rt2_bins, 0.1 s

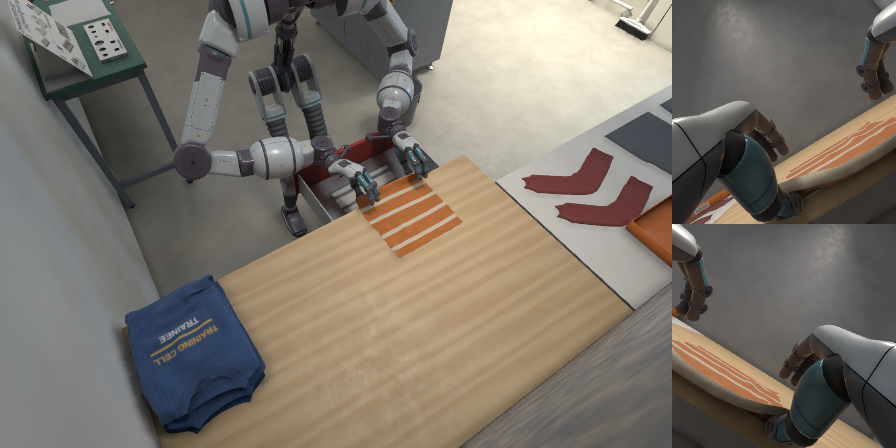R 603 -29 841, 78 10 -62, 61 8 79, 57, tips 21 19 153, 30 96 154, 6 96 155. L 597 173 842, 79 -7 -62, -61 5 -79, 58, tips 22 -18 153, 30 -96 154, 6 -96 155. Base. Camera 1301 -560 1971, -49 28 -83, 50 87 0

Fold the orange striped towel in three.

0 128 128 128 128 128 128 139 128 128 129 128 128 128 128 128 128 128 128 128 128 128 128 139 128 128 128 128 128 128 128 128 128 128 128 128
